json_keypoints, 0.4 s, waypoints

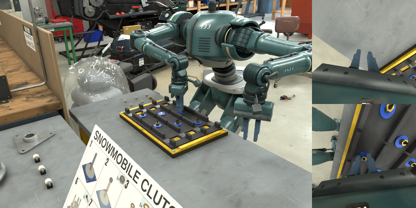R 331 139 51, 0 1 -100, 79 61 0, 19. L 345 539 102, 1 0 -100, 51 -86 0, 21. Base. Camera 1019 1070 585, -48 -78 -40, -84 54 -5
{"right": {"points": [330.9, 138.4, 170.5, 315.3, 127.2, 50.5, 346.3, 150.9, 50.6]}, "left": {"points": [344.5, 538.4, 222.3, 355.9, 521.3, 102.4, 335.0, 556.2, 102.3]}, "base": [0.0, 0.0, 0.000]}

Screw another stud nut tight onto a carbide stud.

{"right": {"points": [330.9, 137.7, 170.4, 331.0, 119.3, 50.2, 331.0, 158.3, 50.6]}, "left": {"points": [344.4, 538.4, 222.4, 355.9, 521.3, 102.5, 335.0, 556.2, 102.4]}, "base": [0.1, 0.0, 0.000]}
